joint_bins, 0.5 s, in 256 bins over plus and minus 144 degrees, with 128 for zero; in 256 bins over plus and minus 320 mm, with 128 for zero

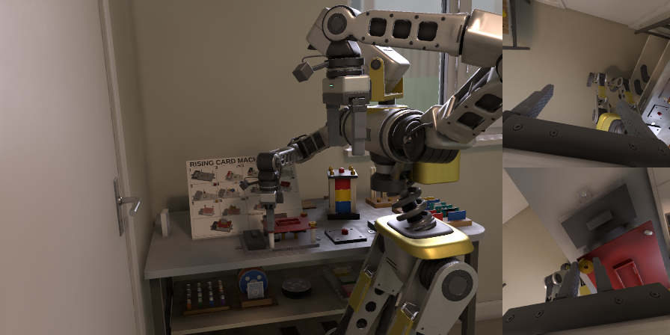R joints 34 64 -51 130 -115 94 74, 312 -250 847, 0 0 -100, -28 -96 0, 24. L joints 7 120 28 120 -45 101 -139, 268 302 1179, 0 0 -100, 0 -100 0, 110. Torso joints 405. Base. Camera 549 1034 1293, -14 -97 -19, -99 15 -6

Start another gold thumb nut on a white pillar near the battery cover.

123 125 134 128 126 131 183 0 128 128 128 128 128 128 128 255 128 128 128 128
